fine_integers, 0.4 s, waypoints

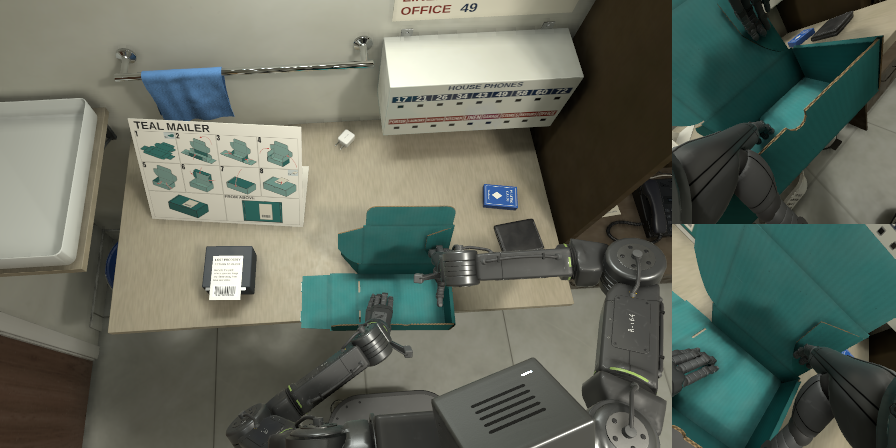R 417 -69 936, -34 3 -94, 94 -9 -34, 81, tips 13 -31 89, 18 110 90, 3 109 91, -11 111 88, -26 105 69. L 345 46 807, -11 -10 -99, -97 24 8, 81, tips 13 31 89, 17 -110 90, 4 -112 90, -11 -111 88, -26 -105 70. Base. Camera 110 182 2052, 39 -2 -92, -7 -100 -1
41684,-6874,93619,-21200,-19259,3402,8060,1281,-3098,8868,1777,10972,8971,282,10930,9148,-1068,11124,8799,-2592,10546,6945,34535,4553,80661,18515,-23469,207,8060,1272,3130,8888,1734,-11047,8985,373,-11156,9017,-1083,-11086,8755,-2572,-10486,7024,0,0,0

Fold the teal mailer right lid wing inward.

39985,-8782,93948,-19256,-21515,3781,8060,1286,-3095,8869,1810,11044,8986,463,11265,8961,-1064,11139,8788,-2533,10552,6936,34003,4594,79485,18160,-23084,-587,8060,1227,3047,8885,1727,-11043,8990,420,-8808,10110,-1084,-11079,8757,-2581,-10587,6904,7,0,0
